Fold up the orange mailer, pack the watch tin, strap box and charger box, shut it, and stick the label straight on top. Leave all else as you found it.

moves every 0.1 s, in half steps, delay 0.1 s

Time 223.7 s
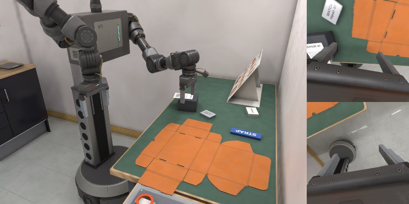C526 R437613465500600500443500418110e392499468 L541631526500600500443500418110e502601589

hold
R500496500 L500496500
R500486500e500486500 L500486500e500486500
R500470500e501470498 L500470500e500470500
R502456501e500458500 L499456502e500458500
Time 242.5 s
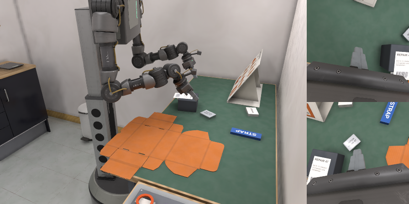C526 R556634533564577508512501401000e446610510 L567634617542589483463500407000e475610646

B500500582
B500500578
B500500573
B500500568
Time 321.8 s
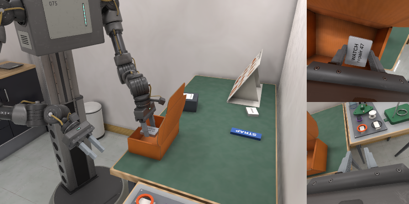C526 R446635419572558462453500412034e329598444 L492646470519598491457500410058e462602550

L499568502
L498550499
L500534500500500500509
L500514500
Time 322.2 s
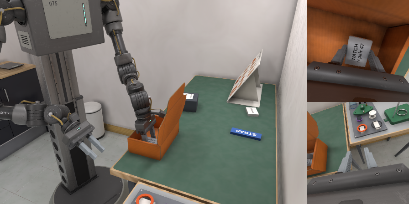C526 R446635419572558462453500412034e329598444 L492662470519598491457500410058e462602550

hold
hold
hold
hold
R472476468507526511500
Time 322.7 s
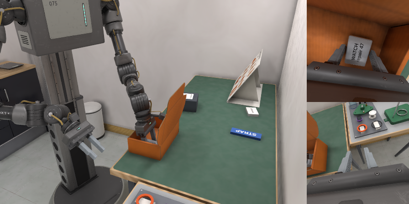C526 R446635419572558462453500412034e329598444 L492664470519598491457500410067e462602550

R441454439516552521500 L502494501
R418456427519560521500 L500458500
R409472422516556519500 L500418500
R401482418515550516500 L499394502496504499500
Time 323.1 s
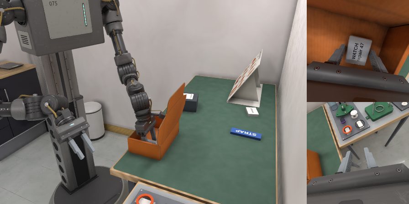C526 R436628410553568449430501428034e330598444 L492661470519598491457500410067e462602550

R397486420515544513500 L497396510487510497500
R393488425515542510500 L496424539465530489500
R393486425515540507500 L496450570444552476500
R391486428515538505500 L494470587439556458500
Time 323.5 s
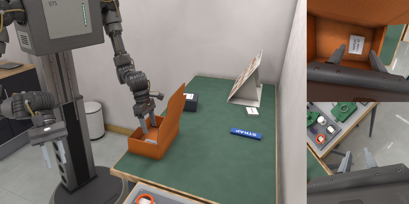C526 R416626393529578445411500454034e332604456 L491641473521595478448491415067e458606558

R393488435513534503500 L486480578445548448500e487506712
R403490438510530503500 L480488551462534446500e472494655
R414492440509526502500 L484490528473518448500e442494587
R411494437509524502500 L487492515484508454500e444496547
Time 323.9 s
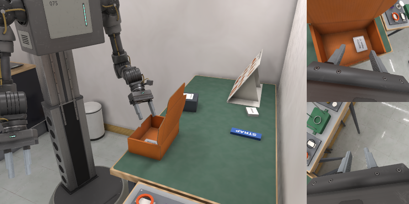C526 R394623380514584447403502477034e343608464 L489636488533570437419487443067e448610596

R400490435510526501500 L492494509492502475500
R391486436510528501500 L499498504498500490500
R395484439510526501500
R393484437511524499500
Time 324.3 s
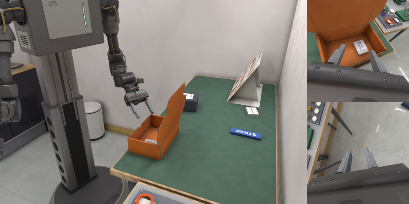C526 R374621366505588452400503495034e348607458 L487635490543557431415500447067e441609602

R387484435511522499500 L500500500
R389484436510522498500
R387482438510522498500
R389480442508520497500
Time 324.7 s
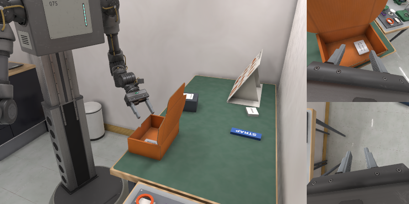C526 R351618353499591459401504512034e348601445 L487635490544557431415500447067e441609602

R389478442508518497500
R389478442508518497500
R389480442508516497500
R388478444507516495500
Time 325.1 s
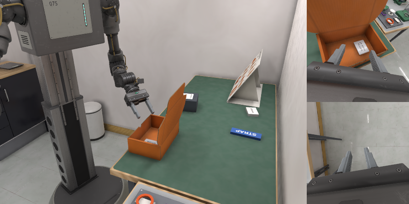C526 R328614340496594466403506525034e342592430 L487635491544557431415500447067e441609602

R388476444505516494500
R388474446508518494500
R391474446507522495500
R409476456505522497500
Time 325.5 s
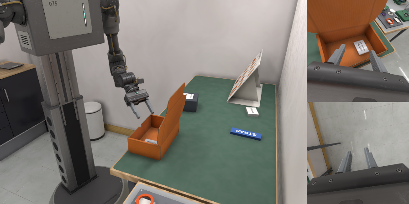C526 R308610330497596471407508535034e331575415 L487635490544557431415500447067e441609602

R449486477
R484494494500506500500
hold
hold
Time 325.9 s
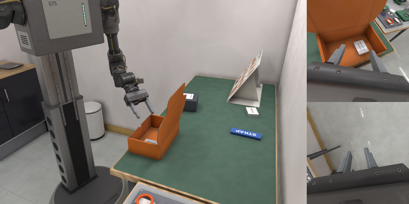C526 R292606323497597475412509547034e323562408 L487635490544557431415500447067e441609602

hold
hold
R500502500
hold
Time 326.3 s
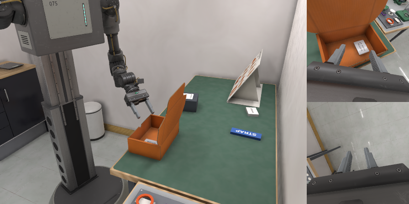C526 R293606323496597475412509547034e323562408 L487635490544557431415500447067e441609602

L500500500
hold
R500500500
hold
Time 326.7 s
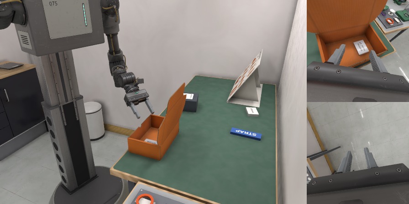C526 R293606323496597475412509547034e323562408 L487635490544557431415500447067e441609602

B500500502
B500500507
B500500514
B500500521
R504500501 L502500501 B500500527
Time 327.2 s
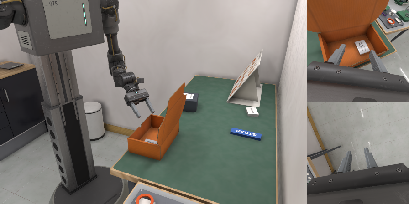C526 R297607321497597474411509545034e326562407 L488635492545557431416500445067e440609603

B500500532
R503500500500498500500 L500500503 B500500538
B500500543
R503498500 B501500548
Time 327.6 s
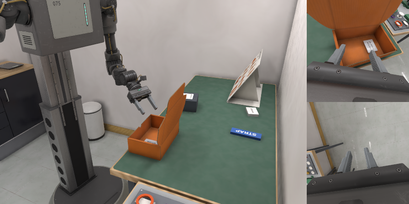C526 R318607314499597474407509536034e339562403 L492635503551557436422500438067e434609609

L502500501 B501500554
B501500559
B500500563
R502498501 B500500567
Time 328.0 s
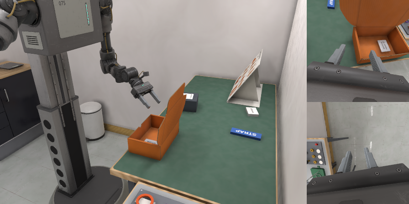C526 R355607307503597475403509521034e362562398 L498635520560557445432500427067e424609616

B500500571
B501500575
R502500501 L500500503 B501500578
B501500582
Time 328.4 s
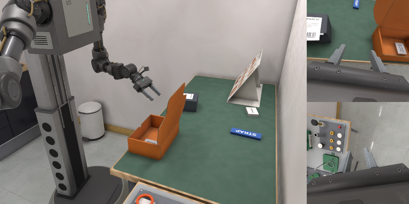C526 R405606307509597476400509501034e393562397 L501635545570557458449500414067e409609624

B501500583
B501500585
B501500586
R502498501 B501500586
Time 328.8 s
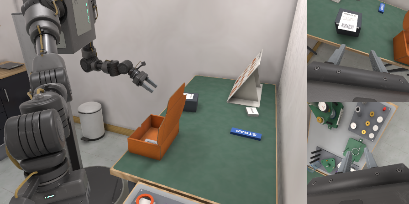C526 R463607320514597479403509477034e429562405 L498635575579557477471500404067e389609628

L500500500500498500500 B501499589
B500499589
B500499588
B501499586
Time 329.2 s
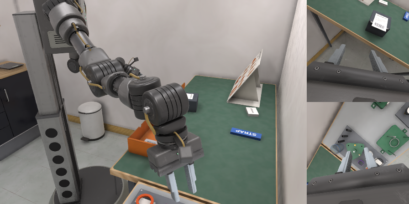C526 R519607349519597483412509452034e464562422 L487635604582557498498500400067e368609627

R497498500 B501499586
B501499585
B501499583
B501499578
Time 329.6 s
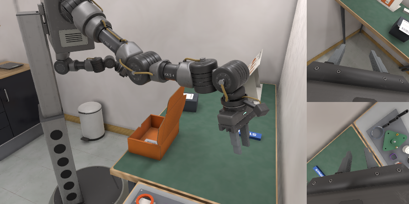C526 R564607390523597488427509432034e493562447 L469635628580557519523500403067e348609621

B501499577
B501499574
R498498499 B501499569
B501499565
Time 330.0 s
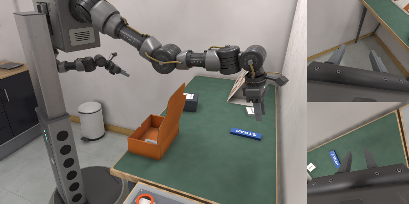C526 R595607436525597494445509417034e512562475 L448635646573557536544500410067e332609612

B501499562
R498500499 B501499556
B501499552
B501499546
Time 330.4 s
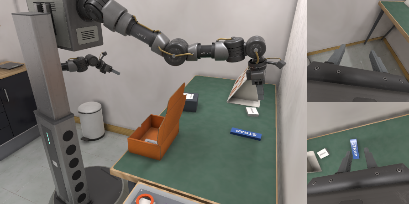C526 R610606471526597498459509409034e523562500 L431635656567557548558500419067e321609602

R498500499 L501500498 B501499541
R500500497 B501499535
R500500497 B501499529
L500498500 B500499523
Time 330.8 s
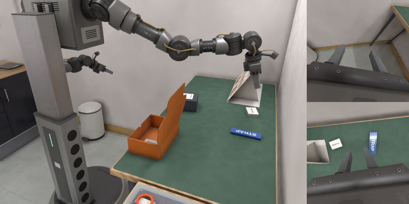C526 R618607505526597502472509404034e528562518 L415635662559557557569500428067e315609594

B500499517
R498500496 L501498498500502500500 B501499510
L501500498
B506499499
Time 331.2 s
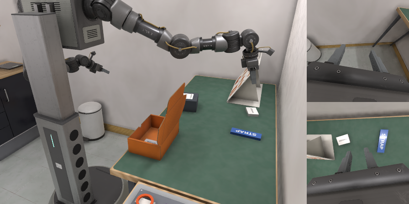C526 R620606517526597503477509403034e529562525 L409635663556557560573500431067e313609591

B516499494
B529498489
B541499490
B550499489
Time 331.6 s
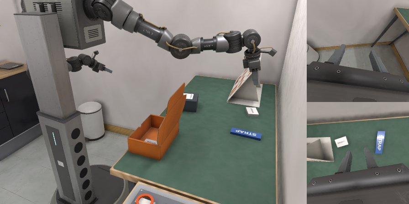C526 R621606513526597503474509404034e531562525 L414634665558557558570500429067e317609599

B558499485
B562499480
B566499478
R500500497500502500500 B565500477
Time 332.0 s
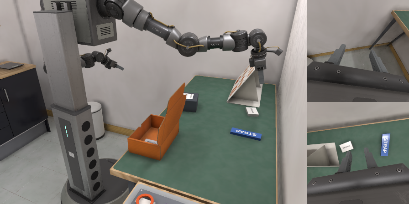C526 R631606517526597500467509406034e542562535 L437635685562557553565500424067e333609623

B562500477
L500500500 B558500477
B550500479
B541501484
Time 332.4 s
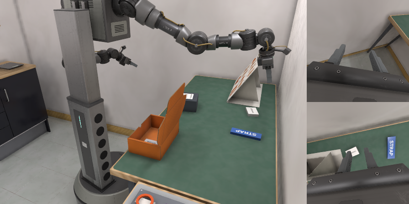C526 R642607520526597498459509409034e554562545 L462635703566558548558500419067e354609650

R497498497 B530501489
B517501492
hold
hold
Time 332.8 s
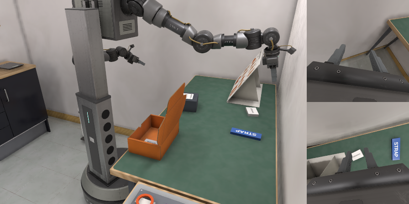C526 R649607523525597497456509411034e562562551 L475635712568558546556500417067e364609662

hold
hold
hold
hold
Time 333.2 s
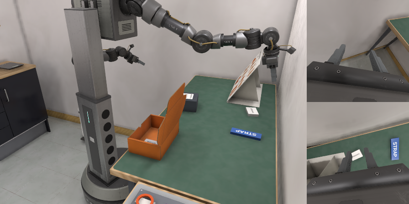C526 R648606522526597497456509411034e561562550 L475635711568557546555500417067e365609662

hold
hold
R485548508494490500540 B500500500
R475598520487482500540
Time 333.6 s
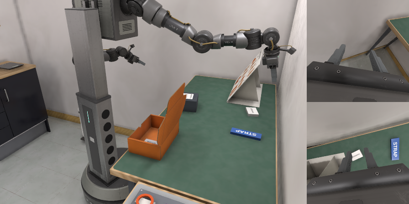C526 R648607522526597497455509411034e561562550 L475635711568557545555500417067e365609662

R464624535489480498540
R465612544493484496540
R469604563495484493540
R478592581493482489539
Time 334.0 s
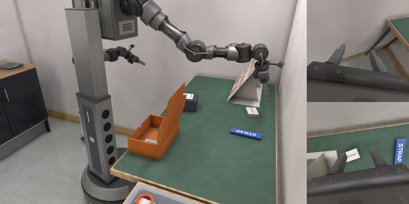C526 R642629528527596494467503406071e552577555 L475635711568557545555500417067e365609662

R487588583492480488500
R496582573493482489500
R501554545497490492500
R501520517
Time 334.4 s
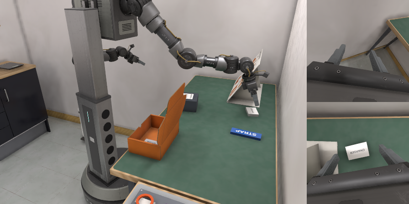C526 R638647544535593493480500402110e543588563 L475635711568557545555500417067e365609662

hold
hold
hold
R500498500
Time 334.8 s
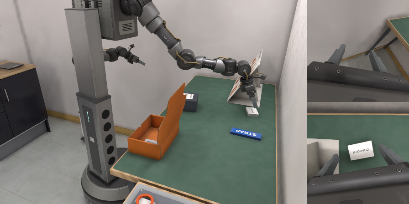C526 R639650546537593493481500402110e542589564 L475635711568557545555500417067e365609662

R500498500
R500496500
hold
R500498500
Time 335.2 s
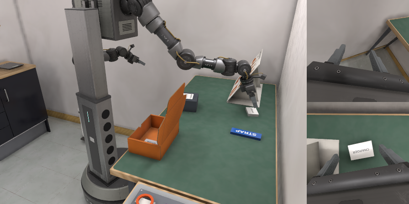C526 R639650546537593493481500402110e542589564 L475635711568557545555500417067e365609662

hold
hold
R500528494
R501554490499500502497
R499564492
